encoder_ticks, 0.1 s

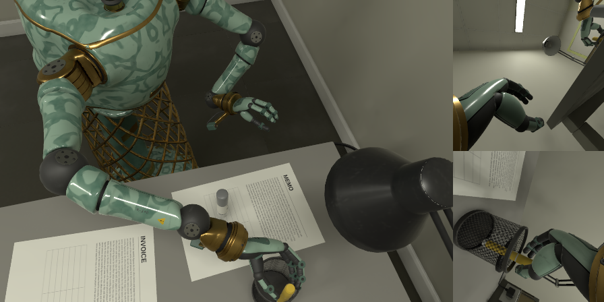R joints 105 46 58 72 -115 -11 -24, 616 -269 863, 74 -41 -53, 49 87 1, 26, tips 13 20 105, 18 58 105, 3 59 106. L joints 58 28 44 103 -64 116 -54, 397 109 759, 96 -8 -26, -26 2 -97, 40, tips 13 -13 104, 18 -65 105, 4 -66 105. Torso joints 553. Camera 602 -443 1505, -29 47 -84, 85 53 0
3244,2570,2706,2870,742,1919,1772,26,13,20,105,18,58,105,3,59,106,2711,2367,2551,3216,1319,3367,1438,40,13,-13,104,18,-65,105,4,-66,105,553

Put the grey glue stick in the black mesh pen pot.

3239,2577,2717,2879,723,1912,1782,26,12,19,105,18,58,106,3,60,106,2711,2367,2551,3216,1319,3367,1438,40,13,-13,104,18,-65,105,4,-66,105,553
